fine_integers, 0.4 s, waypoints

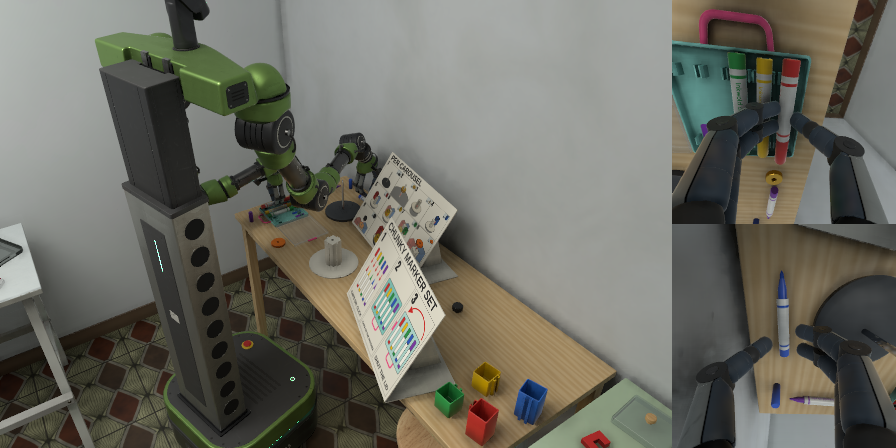R 681 -56 59, 0 0 -100, -99 13 0, 26, tips 0 -22 145, 12 21 147, -12 21 146. L 424 193 34, 1 4 -100, 26 97 4, 10, tips 0 15 145, 12 -12 146, -12 -12 146. Base. Camera -747 -1263 1169, 60 58 -56, 68 -73 -3
68092,-5603,5949,-20681,23636,-39,2557,0,-2163,14498,1151,2084,14677,-1152,2125,14612,42411,19337,3386,4068,31127,592,953,0,1481,14483,1152,-1174,14590,-1152,-1189,14625,0,0,0

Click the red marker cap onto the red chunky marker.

68102,-5610,5939,-20681,23636,-37,2546,0,-2135,14500,1152,2075,14682,-1151,2101,14606,42388,19335,2850,4069,31101,567,0,0,20,13876,1152,-16,14104,-1151,-77,14205,-3,8,2
